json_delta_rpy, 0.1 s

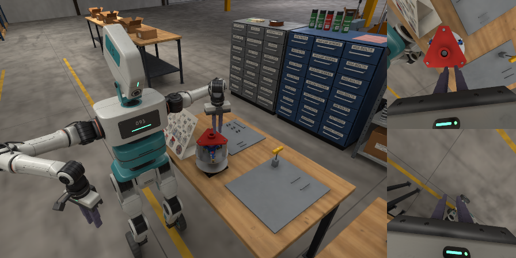R 399 -328 1028, 0 0 -100, -86 -50 0, 30. L 262 374 1082, 0 0 -100, 40 92 0, 19. Base. Camera 1066 -273 1789, -71 44 -56, 55 83 -5

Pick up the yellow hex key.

{"left": {"position": {"x": -0.1, "y": 0.7, "z": 0.3}}, "base": {"forward": 26.3, "left": 0.0, "turn_left": 0.0}}
